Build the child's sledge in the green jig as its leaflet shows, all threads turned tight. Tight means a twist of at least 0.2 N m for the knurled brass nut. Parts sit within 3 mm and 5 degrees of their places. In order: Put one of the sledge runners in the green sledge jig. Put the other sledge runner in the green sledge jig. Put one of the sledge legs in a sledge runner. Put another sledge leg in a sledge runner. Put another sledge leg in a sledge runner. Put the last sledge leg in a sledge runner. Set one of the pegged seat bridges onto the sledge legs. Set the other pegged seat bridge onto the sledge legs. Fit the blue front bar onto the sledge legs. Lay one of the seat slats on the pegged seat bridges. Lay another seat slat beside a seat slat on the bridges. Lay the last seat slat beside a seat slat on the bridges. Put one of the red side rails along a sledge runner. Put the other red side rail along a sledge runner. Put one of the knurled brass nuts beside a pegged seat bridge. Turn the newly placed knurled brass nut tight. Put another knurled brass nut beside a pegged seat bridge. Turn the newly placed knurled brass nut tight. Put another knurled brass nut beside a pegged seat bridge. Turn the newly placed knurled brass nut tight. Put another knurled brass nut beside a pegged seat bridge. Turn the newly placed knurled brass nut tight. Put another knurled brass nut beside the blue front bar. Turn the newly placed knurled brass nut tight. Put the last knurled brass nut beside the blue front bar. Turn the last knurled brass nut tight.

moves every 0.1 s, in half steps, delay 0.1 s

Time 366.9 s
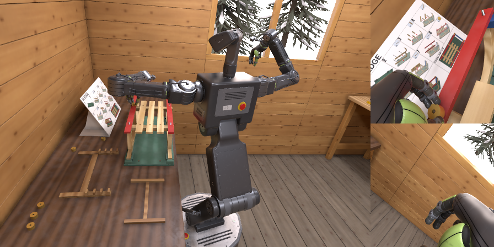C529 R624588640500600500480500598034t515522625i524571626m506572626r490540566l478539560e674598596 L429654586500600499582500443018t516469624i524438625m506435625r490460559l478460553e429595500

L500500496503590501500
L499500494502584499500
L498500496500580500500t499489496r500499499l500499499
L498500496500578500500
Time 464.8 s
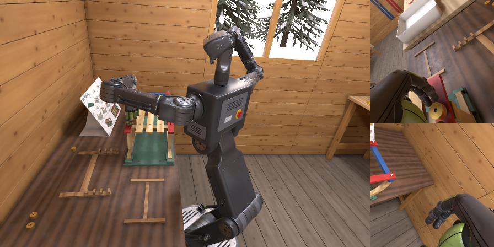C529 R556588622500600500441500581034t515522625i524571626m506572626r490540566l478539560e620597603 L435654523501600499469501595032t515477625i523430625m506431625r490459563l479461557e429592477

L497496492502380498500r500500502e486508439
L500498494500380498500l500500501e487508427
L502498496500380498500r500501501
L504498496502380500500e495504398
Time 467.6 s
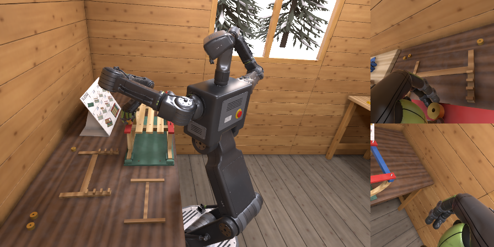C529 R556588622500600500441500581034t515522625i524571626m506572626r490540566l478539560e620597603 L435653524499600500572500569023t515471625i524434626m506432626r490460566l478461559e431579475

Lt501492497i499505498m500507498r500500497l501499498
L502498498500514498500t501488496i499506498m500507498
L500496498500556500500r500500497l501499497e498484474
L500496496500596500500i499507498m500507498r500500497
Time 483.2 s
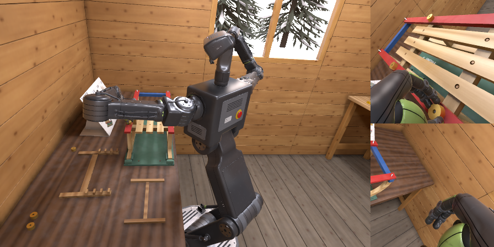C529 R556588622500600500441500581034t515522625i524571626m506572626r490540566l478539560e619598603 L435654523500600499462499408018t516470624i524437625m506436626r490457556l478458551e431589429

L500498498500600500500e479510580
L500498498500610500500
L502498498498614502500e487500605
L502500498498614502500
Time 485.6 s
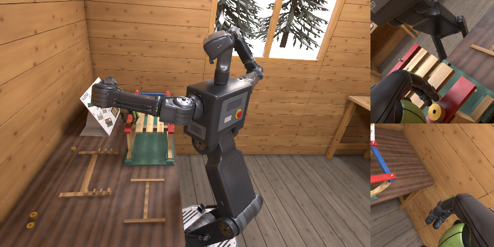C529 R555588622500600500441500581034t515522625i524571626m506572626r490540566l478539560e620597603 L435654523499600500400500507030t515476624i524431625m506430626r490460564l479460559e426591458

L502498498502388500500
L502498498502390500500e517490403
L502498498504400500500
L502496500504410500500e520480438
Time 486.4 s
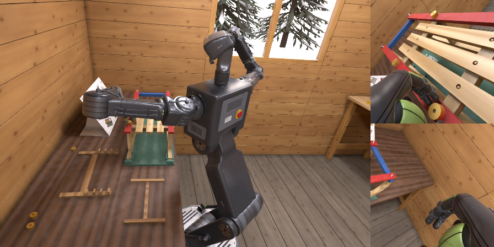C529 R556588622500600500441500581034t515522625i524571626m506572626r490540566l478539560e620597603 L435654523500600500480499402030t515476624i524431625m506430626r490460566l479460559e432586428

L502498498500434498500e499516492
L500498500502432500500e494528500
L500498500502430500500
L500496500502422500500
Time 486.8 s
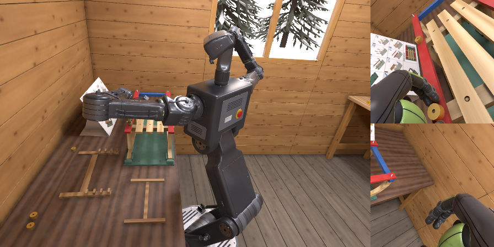C529 R556588622500600500441500581034t515522625i524571626m506572626r490540566l478539560e620597603 L436654523500600499527499404030t515476624i524431625m506430626r490460566l479460559e432588426

L500496502502412500500
L500498502500404500500e480482586
L500498502500396500500
L500498500500390500500e488478621
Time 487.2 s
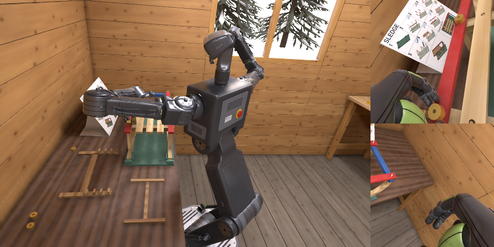C529 R555588622500600500441500581034t515522625i524571626m506572626r490540566l478539560e620597603 L435654523501600500578500438030t515476624i524431625m506430626r490460566l479460559e429587437

L500498498500388498500
L500498498498388498500t500495500i500504500m500506499e504494612
L500500496498388498500e513486603
L502498496498400498500i500504500e518474583
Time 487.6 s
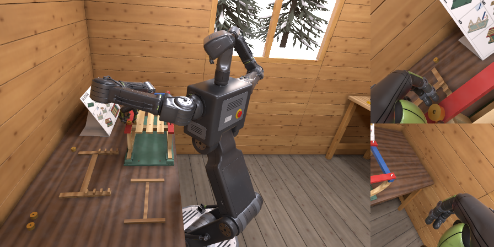C529 R556588622500600500441500581034t515522625i524571626m506572626r490540566l478539560e620597603 L435654524500600501599500514029t515475624i524431625m506431626r490460566l479460559e427585461

L502496496498442500500t500496500i500504500m500502500
L502498496498480500500t500501500i500504500m500499500
Lt499500500i500502500m500501500
Lt500495499m500503499
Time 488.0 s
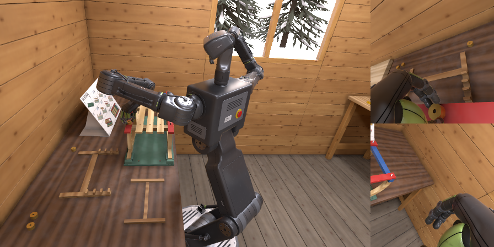C529 R556588622500600500441500581034t515522625i524571626m506572626r490540566l478539560e620597603 L435654524499600500582501557021t515471625i524436625m506434626r490460566l479460559e430581471

L500498498500514500500t500491498i499502499m500505499r500500497l500500497
L500500500500554500500t500494498m500503499e496490468
L502498498500592500500t500494498i499503499m500504499r500500497
L502498496500610500500t500493498m500504498r500500497l501500498e492492412
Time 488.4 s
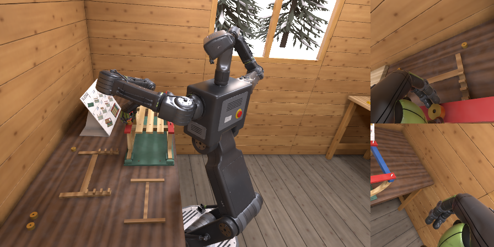C529 R556588622500600500441500581034t515522625i524571626m506572626r490540566l478539560e620597603 L435654524500600500590500543019t515470624i524436625m506435625r490460564l479460557e429581469

L502498496500612500500t500492498i499504499m500505498l501499498
L502498498502612502500t500491498i499505499m500506498r500500497l501499498e500512382
L502498498502610502500t500490497r500500497l500500498
L502498496500604502500t500489497l500500498
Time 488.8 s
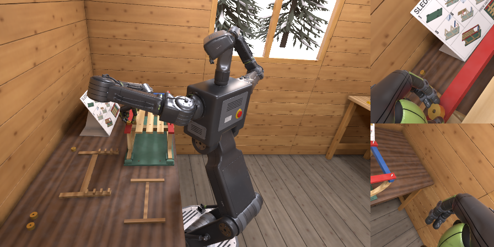C529 R556588622500600500441500581034t515522625i524571626m506572626r490540566l478539560e620597603 L435654524500600500593500463019t516470624i523437625m506435625r490460561l479460555e428581448

L500498496500600500500r500499497l500500498e520514410
L500498496500586500500l500499498
L500498498500574500500
L500498498500570500500
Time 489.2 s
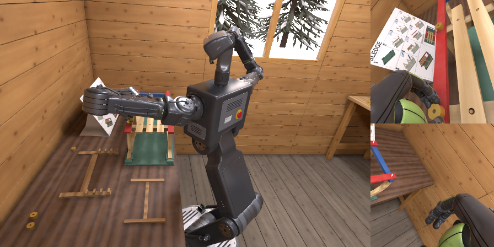C529 R556588622500600500441500581034t515522625i524571626m506572626r490540566l478539560e620598603 L435654523500600499546499411018t516469624i523437625m507435625r490459557l479459552e432584429

L500498498500566500500r500499499l500499499
L500498498500564500500e497522492
L500498498500564502500
L500498496500566502500t499489497r499498499
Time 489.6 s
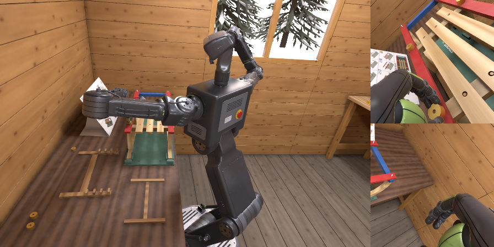C529 R555588622500600500441500581034t515522625i524571626m506572626r490540566l478539560e619597603 L435654523500600499498499400018t516470624i523437625m507435625r490458556l478458551e432586426

L500498498500574500500
L502498498500582500500
L502498498500590500500
L502500498500602500500e479510580
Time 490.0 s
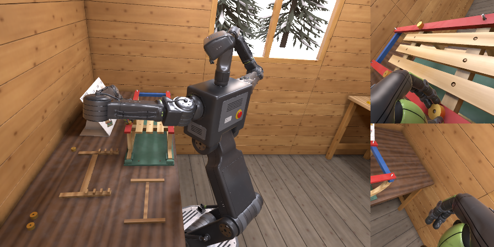C529 R556588622500600500441500581034t515522625i524571626m506572626r490540566l478539560e619598603 L435654523500600500448500414018t516470624i523437625m507435625r490457555l478458551e430590431

L502500498498610500500
L502500498498612500500e487504603
L502500498498614502500
L502498498498614502500e501498604
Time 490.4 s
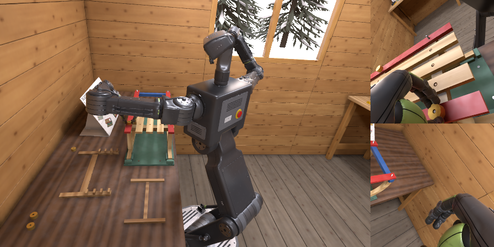C529 R555588622500600500441500581034t515522625i524571626m506572626r490540566l478539560e620597603 L435654523500600501403500474018t516470624i523437625m507435625r490457555l478458551e426592449

L502500498498614502500
L502500498496616502500e512494591
L502498500496614502500t499494498i500502499m500503499
L504498500498614502500t500499500i500501500m500501500e514490563
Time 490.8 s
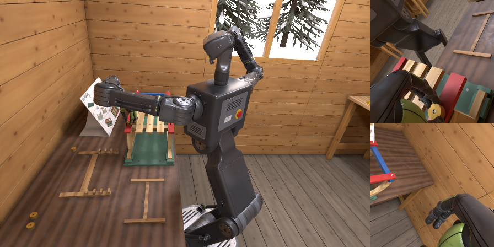C529 R555588622500600500441500581034t515522625i524571626m506572626r490540566l478539560e620597603 L434654523500600501416500554018t516470624i523437625m507436625r490457555l478458551e427592468

L504498498498594502500t500502500i500498500m500498500
L502498498498550502500t499504500i500496500m500496500
Lt498504500i500495500m500495500
hold
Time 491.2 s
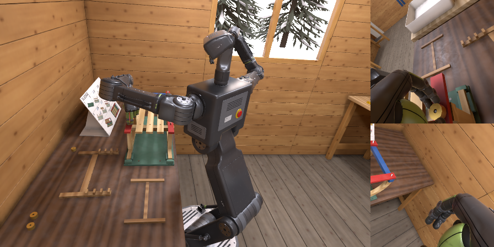C529 R556588622500600500441500581034t515522625i524571626m506572626r490540566l478539560e620597603 L435654524501600501463500593023t517473624i524435625m507434625r490457555l478458551e429590476

Lr500501502l500501501
Li500499500r500502506l501502505
Lt499501500r500502504l500502504
L500500496r500502506l501502506
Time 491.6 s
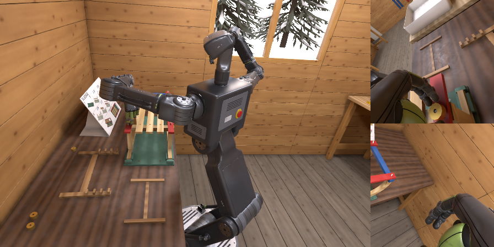C529 R556588622500600500441500581034t515522625i524571626m506572626r490540566l478539560e620597603 L434654523501600500464500593029t516475624i524431625m507430625r490458558l478459552e429590477

Lr500501505
L498498496l501501504
hold
L500498496r500500502l500500501
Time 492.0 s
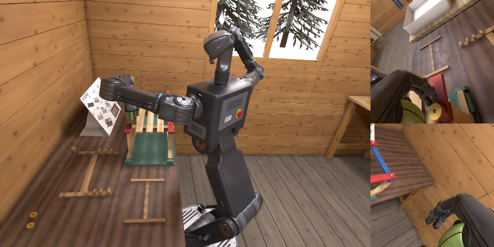C529 R556588622500600500441500581034t515522625i524571626m506572626r490540566l478539560e620597603 L434654523500600500464500593030t515476624i524431625m507430625r490460564l479461558e429590476

L500498496500496502500
L500498496500458500500e497502492
L502498496500416500500
L500500494500394500500e489510451
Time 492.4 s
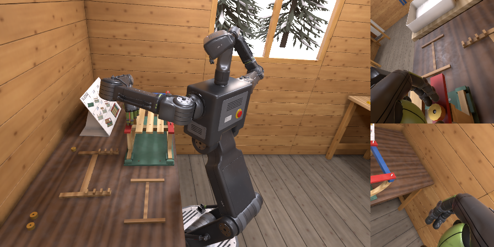C529 R556588622500600500441500581034t515522625i524571626m506572626r490540566l478539560e620597603 L434654523500600500453500588030t515476624i524431625m507430625r490460566l478461559e429590476

L500500494502388498500
L502498494502388498500e489504423
L504496496502388500500
L502496498502388500500e498498406
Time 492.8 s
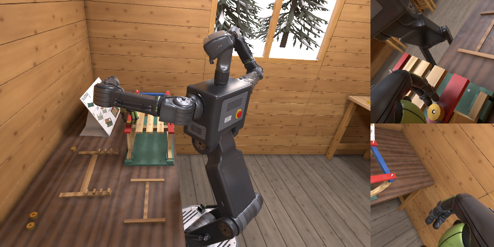C529 R555588622500600500441500581034t515522625i524571626m506572626r490540566l478539560e620597603 L434654523500600500404500528030t515476624i524431625m507430625r490460566l478461559e426592463

L502498498502388498500
L502498498502388498500
L502498498502390500500e517492403
L502496498504400500500
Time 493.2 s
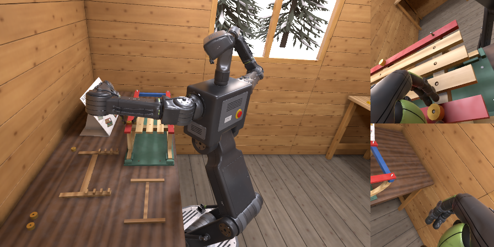C529 R556588622500600500441500581034t515522625i524571626m506572626r490540566l478539560e620597603 L435654523500600499415499448030t515476624i524431625m507430625r490460566l478461559e427592442

L504496498504410500500e520480440
L504498500502416500500
L502498500500426500500
L502498500500432500500
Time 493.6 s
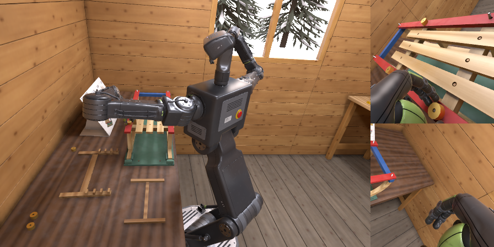C529 R556588622500600500441500581034t515522625i524571626m506572626r490540566l478539560e620597603 L435654523500600500468500405030t515476624i524431625m507430625r490460566l478461559e431588428

L502498500502434500500e505504486
L504498500502432500500e499520492
L502498498500430500500
L500496500500428500500
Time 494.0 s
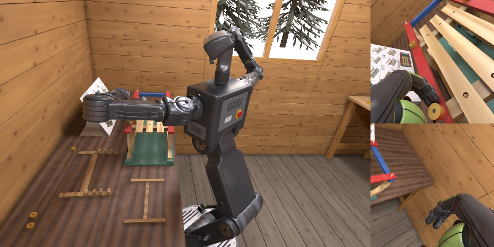C529 R556588622500600500441500581034t515522625i524571626m506572626r490540566l478539560e620597603 L435654523500600499516499401030t515476624i524431625m507430625r490460566l478461559e432589425

L498498502502420500500
L500498502502410500500e482486565
L500498500502400500500
L500498500500394500500
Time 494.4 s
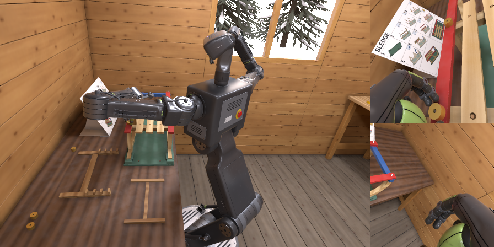C529 R555588622500600500441500581034t515522625i524571626m506572626r490540566l478539560e620597603 L435654523501600500568500427030t515476624i524431625m507430625r490460566l478461559e430588433

L500498500500390498500e488486621
L500498498500388498500
L500498498498386500500t500495500i500505500m500505500e504494612
L502502496498386498500e515476603
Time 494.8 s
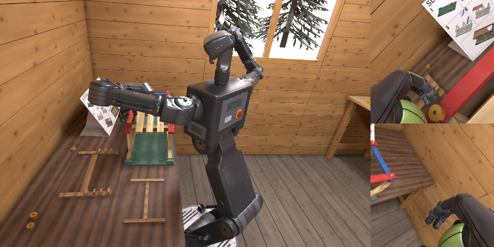C529 R556588622500600500441500581034t515522625i524571626m506572626r490540566l478539560e620597603 L434654524500600501600500498030t515476624i524431625m507430625r490460566l478461559e427586456

L502500496498408498500t500495500i500505500m500505500e522462583
L500496496498450500500t500501500i500505500m500505500
Lt500497499i500501500m500502499r500500499
Lt501492498i499503499m499504498r500500497l501499498
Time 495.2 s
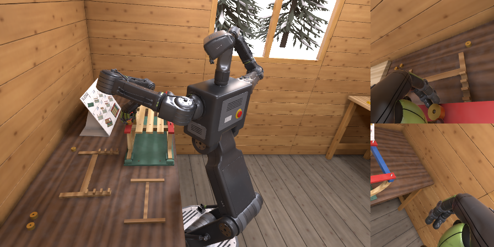C529 R556588622500600500441500581034t515522625i524571626m506572626r490540566l478539560e620597603 L434654524499600500582500557022t515472625i524436625m507435626r490460566l478461559e430581471

L502498496t501487497i499504498m499506497
Lt501490497i499503498m500504498r500500497l501499497
L502498498500504498500t500489497i499504499m500505498r500500497
L500498498500540500500t500492498i500503499m500504498l500500498
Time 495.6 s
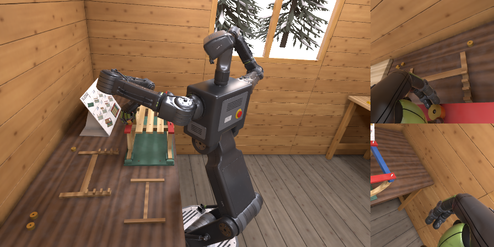C529 R556588622500600500441500581034t515522625i524571626m506572626r490540566l478539560e620597603 L434654523499600500582500557019t515470624i523437625m506436625r490460563l479460557e430581472

L500498496500584500500t500494499m500504499r500500497l500500498e494486446
L502496496500606500500i500503499l500500498
L502496496500612502500r500499497l500499498
L502498498500612502500t499492497i499504499r500499497l500499498e498506390
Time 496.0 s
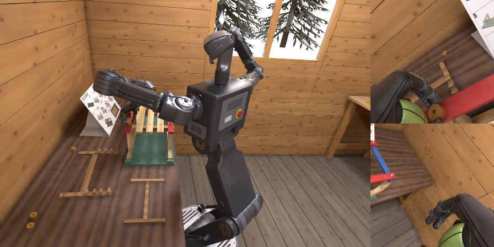C529 R556588622499600500441500581034t515522625i524571626m506572626r490540566l478539560e620597603 L435654523500600500599500510019t516470624i524437625m506435625r490460560l479460555e429579461

L502498498500612502500t499490497m500505498l500499498
L502498496502606500500i499505499r500499498l500499498
L500498496502600500500t499489498i499506499m500506498e517522401
L500498496500590500500r500499499
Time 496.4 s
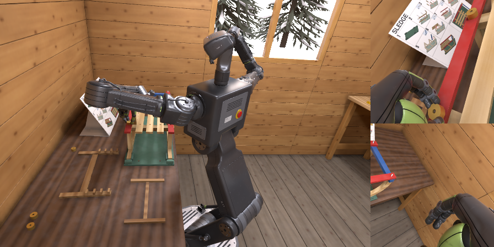C529 R556588622500600500441500581034t515522625i524571626m506572626r490540566l478539560e620597603 L435654523500600499576499435019t516470624i524437625m507435625r490459557l478459552e429582438

L500498496500576500500t499490497r500499499
L500498496502568500500
L500498496502566500500
L500498496500564500500e500516496
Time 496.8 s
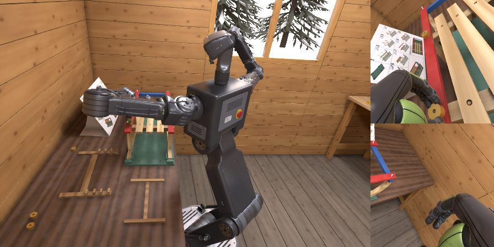C529 R556588622500600500441500581034t515522625i524571626m506572626r490540566l478539560e620597603 L435654523499600499526499404018t515470624i523437625m507435625r490458556l478458551e432584427

L500498496500562500500e496528498
L498498496500562498500e491540509
L498498496500572498500e487544517
L500498496500582500500e483544537
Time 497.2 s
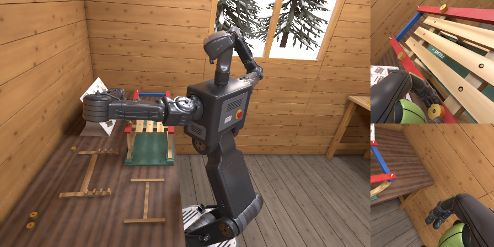C529 R556588622500600500441500581034t515522625i524571626m506572626r490540566l478539560e620597603 L435654523499600500480500402018t515470624i524437625m507435625r490458556l478458551e432590426

L500498496500590500500
L500500496498600500500
L500500496498608500500
L500498498500612500500e485504603
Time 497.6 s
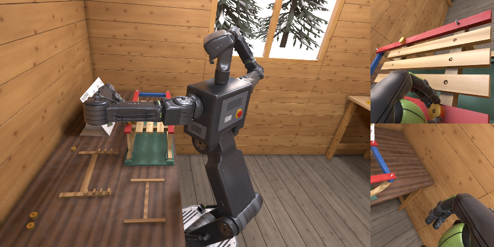C529 R555588622500600500441500581034t515522625i524571626m506572626r490540566l478539560e620597603 L435654523499600500424500435018t515469624i523437625m507435626r490458556l478458551e428596437

L500500498500612500500t500493499i500504499m500505499
L500498498498612502500t500498500i500501500m500501500
L500498498498598502500t500501500i500498500m500498500e504496586
L500500498498558500500t500503500i500496500m500496500
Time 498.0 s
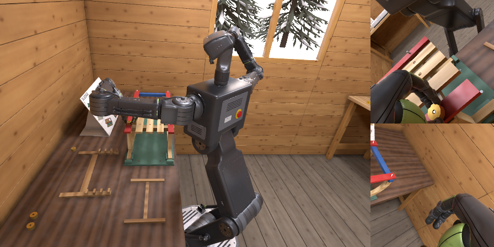C529 R556588622500600500441500581034t515522625i524571626m506572626r490540566l478539560e620597603 L434654523500600501401500511019t515471624i524438625m507435626r490458556l478458551e426597458

Lt499504499i500495500m500495500
L502500496i500496500m500496500
Li500496500r500500501
L500498496500486502500t500501500i500498500r500502503l500500503
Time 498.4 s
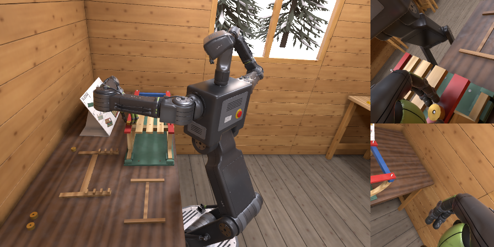C529 R556588622500600500441500581034t515522625i524571626m506572626r490540566l478539560e620597603 L435654523500600500407501536028t515475624i524433625m507430626r490458556l478458551e426597464

L500498498502446502500r500502506l501502505
L502498498502408500500r500501504l500501503e497498424
L502498494502392498500r500500503l501503504
L500496494502388498500r500500502l500501504
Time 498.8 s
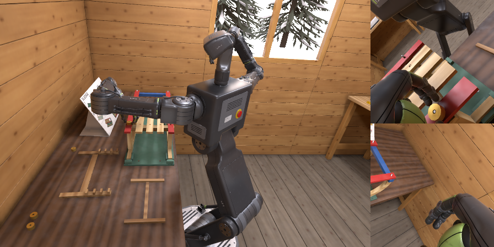C529 R556588622500600500441500581034t515522625i524571626m506572626r490540566l478539560e620597603 L435654523499600500400499501030t514476624i524431625m507430626r490460561l478460555e426597455

L500498496502388500500t500501501e513498403
L502498498502392500500r500500502l500500502
L504496500502402500500r500500502e521486422
L502496500502408500500t501498500i500501500m500502500r500500503
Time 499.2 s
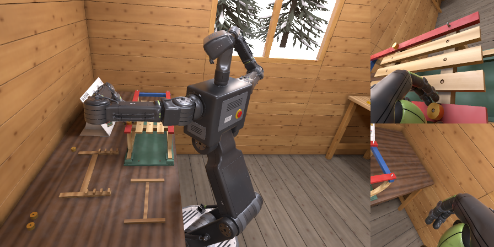C529 R555588622500600500441500581034t515522625i524571626m506572626r490540566l478539560e620597603 L435654522499600499430499429031t514477624i524431625m507430626r490460563l478461559e428596435

L502496500502416500500t501494500i500505500m500506500e517480455
L502498500502424500500
L502498500502428498500t500495500i500505500m500506500
L502498500502444498500t500495500i500501500m499501499
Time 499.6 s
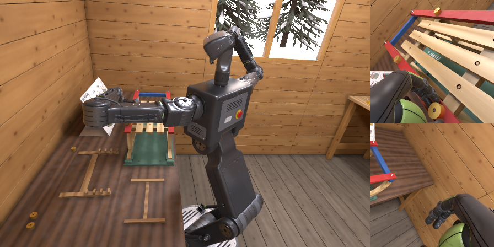C529 R556588622500600500441500581034t515522625i524571626m506572626r490540566l478539560e619598603 L435654523499600499485499401024t515472625i524434625m507433626r490460566l478461559e432593426

L500498498502472500500t500495498i500502499m499504498
Lt502486495i499506498m499508496r500500497l501499498
Lt503478492i498511497m500512495
Lt503478492i498512496m500513495l501499497
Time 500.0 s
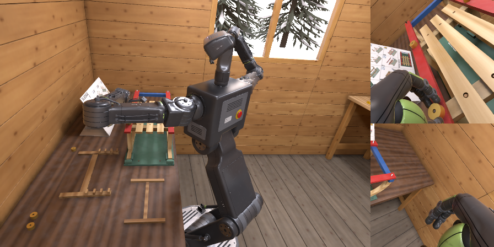C529 R556588622500600500441500581034t515522625i524571626m506572626r490540566l478539560e619598603 L435654523500600500510500401020t515470624i524436625m506434625r490460566l479461559e432592424

Lr500500497
Ll500500498
L502496500r500500497l500500498
L502494500r500500497l500500498
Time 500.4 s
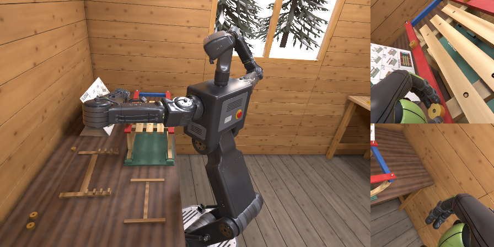C529 R555588622500600500441500581034t515522625i524571626m506572626r490540566l478539560e619598603 L435654523500600500510500401018t515469624i524437625m506436625r490460561l479460556e432592424

hold
Lt502478492i498510497m499511496r500499497l500499498
hold
L502496500500502500500
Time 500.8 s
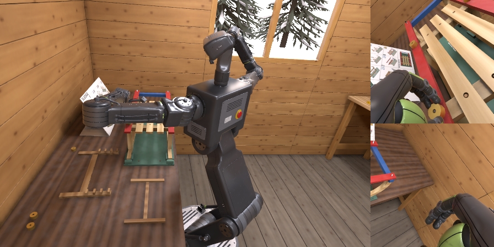C529 R555588622500600500441500581034t515522625i524571626m506572626r490540566l478539560e619598603 L435654523500600500510500401018t515469624i524437625m506436625r491459558l479460553e432592424

L502496498500526500500r499499498l500499498
L500496498500554500500
L500496498500564500500
L502496498502542500500
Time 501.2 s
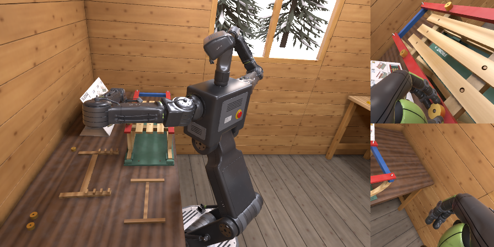C529 R555588622500600500441500581034t515522625i524571626m506572626r490540566l478539560e619598603 L435654523500600499485500401017t516469624i524437625m505436625r490458556l478458551e432593425

L502496500502516500500
hold
hold
L502496498500538502500t499478492i498511496m501510496r500499500e491524519
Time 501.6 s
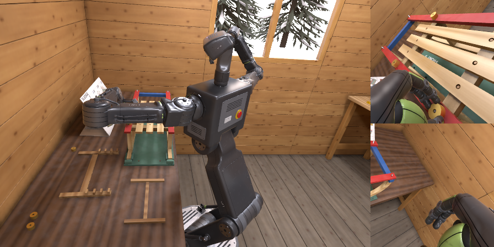C529 R555588622500600500441500581034t515522625i524571626m506572626r490540566l478539560e619598603 L435654523500600500473500404017t517469624i524437625m505436625r490458556l478458551e431594427

L500496498498574502500
L502496498500564500500
hold
L502496498500506500500
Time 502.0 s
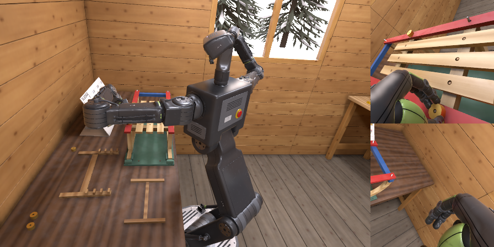C529 R555588622500600500441500581034t515522625i524571626m506572626r490540566l478539560e620597603 L435654523500600500439500421017t518469624i524437625m506436625r490458556l478458551e429597432

hold
Lt497478492m500510496
L502496498500502500500
L502496498500532500500
